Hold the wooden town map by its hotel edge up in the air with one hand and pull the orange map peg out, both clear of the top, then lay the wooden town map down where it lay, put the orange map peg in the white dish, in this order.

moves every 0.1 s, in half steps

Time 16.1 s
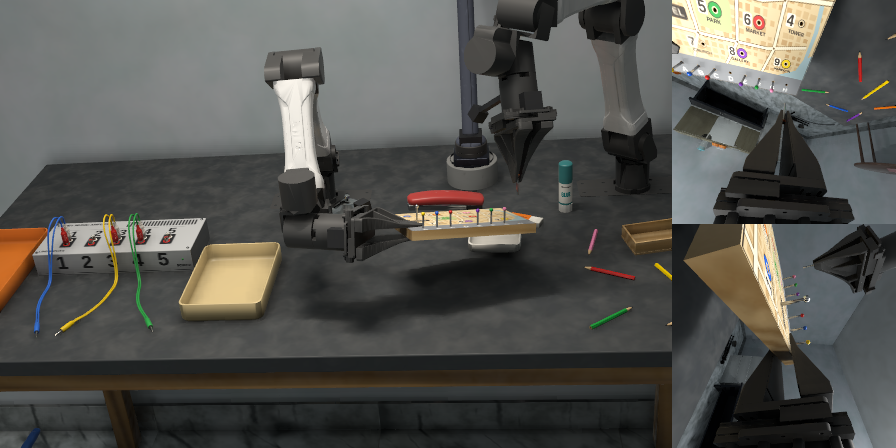C528 R511688583595500469509405529015 L549672596497586448597515520004

L506498505502496493500
hold
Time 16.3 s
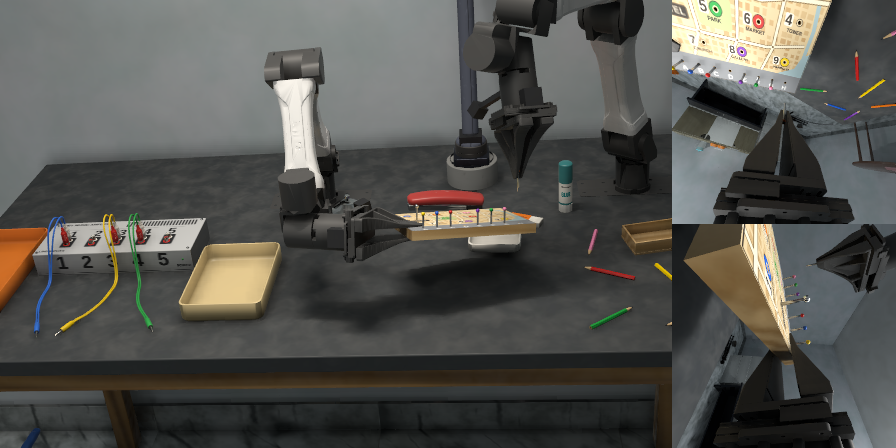C528 R511688583595500469509405529015 L549671596498586449597515520004

hold
hold
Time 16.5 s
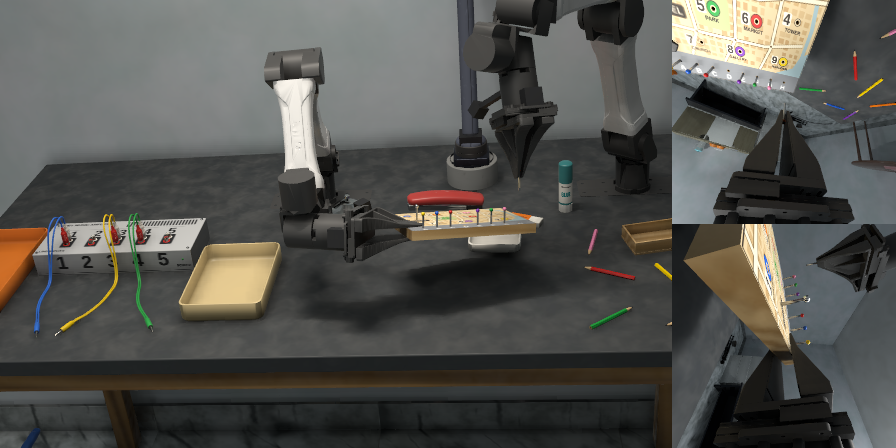C528 R511688583595500469509405529015 L550671596498586449597514521004

R493512490511500504500 L496496505494508499500
R487550480526498508500 L494490509488518504500
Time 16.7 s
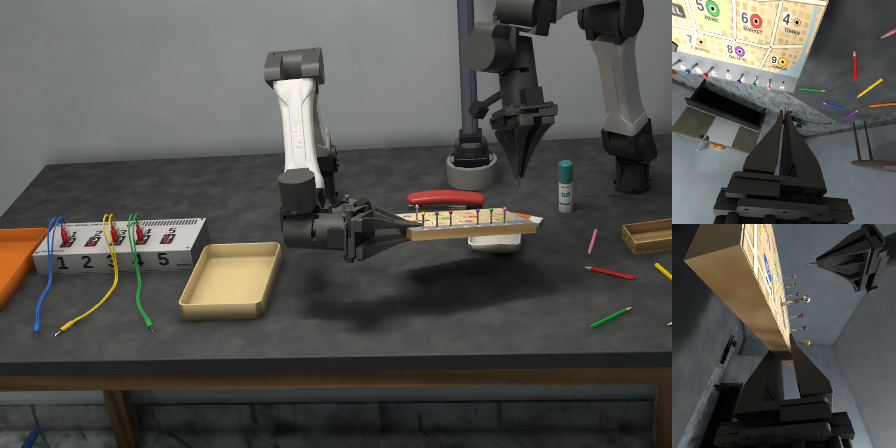C528 R511688583595500469510405529015 L550671596499586449597514521004

R480574470536496511500 L492492519485526504500
R475586461540496513500 L493492530485532507500
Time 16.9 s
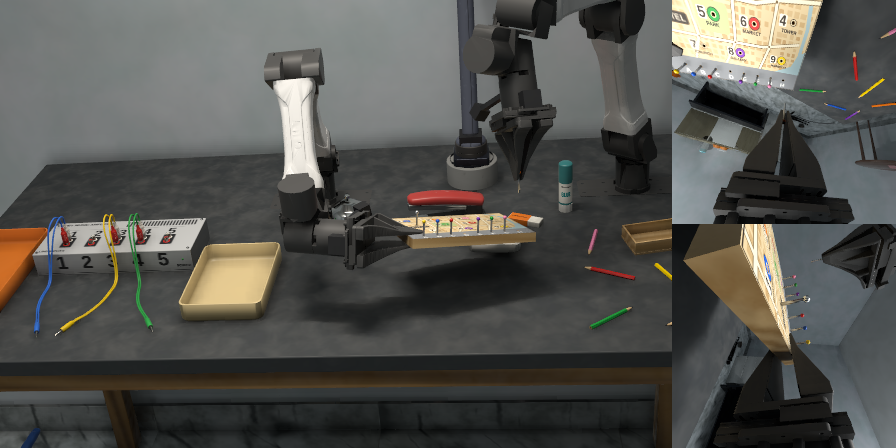C528 R510691582595504470512404524015 L550673598497586448598513517004

R473592461542498513500 L487490535482538509500
R476586465541500514500 L481496542479544509500
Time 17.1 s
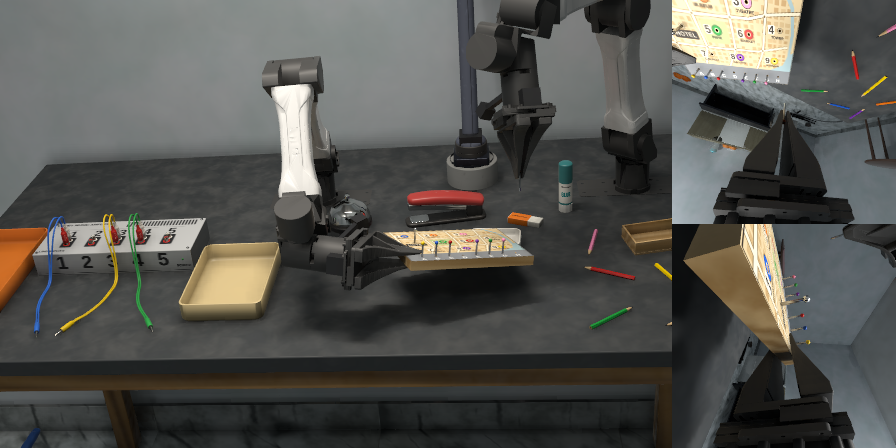C528 R509698578595510470515403517015 L550672600493584446599514509004

R483570471528500511500 L481504547479550506500
R487552477515500506500 L480510550479552506500
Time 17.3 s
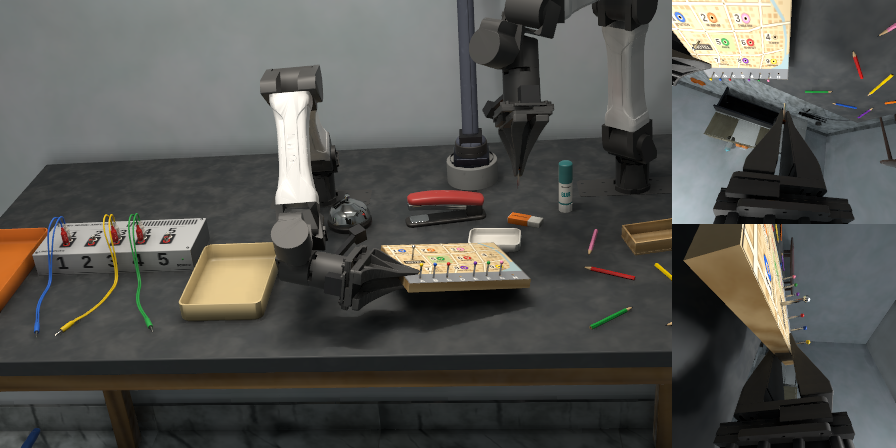C528 R507704575594515470519402510015 L550674605488582444599514499004

R492540489 L480512550479552506500
R493530498 L482514549479552506500
